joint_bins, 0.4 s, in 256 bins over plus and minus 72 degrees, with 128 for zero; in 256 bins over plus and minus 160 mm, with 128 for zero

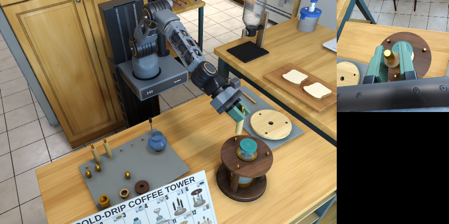R joints 1 35 78 64 18 107, 746 45 1194, 82 27 -51, 31 -95 0, 21. Torso joints 592. Base. Camera 1201 -455 1837, -65 32 -69, 50 86 -7

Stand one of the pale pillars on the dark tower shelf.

120 156 78 75 138 187 1 128 128 128 128
